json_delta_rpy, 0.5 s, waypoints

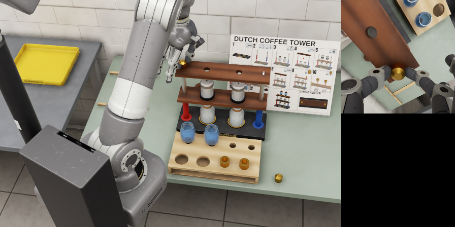R 584 132 327, 0 0 -100, -97 26 0, 23, tips 0 -24 176, 30 94 176, 0 22 178, -30 95 177. Base. Camera -469 -606 1451, 53 42 -74, 55 -83 -7

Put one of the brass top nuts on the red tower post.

{"arm": {"position": {"x": -0.4, "y": 0.3, "z": -0.2}, "rotation": {"roll": -0.4, "pitch": 0.1, "yaw": -33.9}, "grip": 0.05, "thumb": {"thumb_x": 0.0, "thumb_y": 8.6, "thumb_z": -2.8}, "index": {"index_x": 0.0, "index_y": 0.1, "index_z": -0.1}, "middle": {"middle_x": 0.0, "middle_y": -13.9, "middle_z": -4.9}, "ring": {"ring_x": 0.0, "ring_y": 0.3, "ring_z": -0.2}}, "base": {"forward": -0.2, "left": 0.0, "turn_left": 0.0}}
